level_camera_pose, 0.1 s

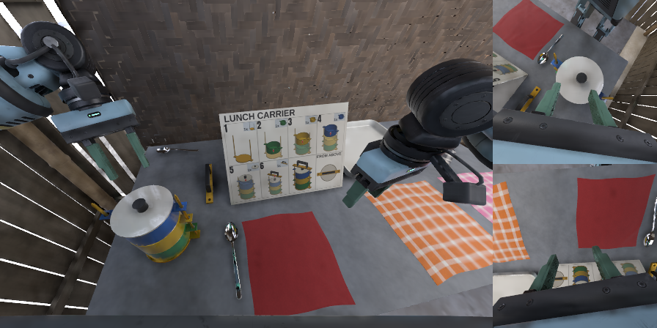R 244 293 193, 0 100 1, -94 0 -34, 61. L -243 248 231, 30 85 -44, -84 2 -54, 50. Base. Head 0 46. Camera 1307, 0 72 70, 100 0 0
R561573298500600501406500466061 L439562308530585456416502446050 B500500500 E500500

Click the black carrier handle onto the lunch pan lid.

L440565318521590463411502454050
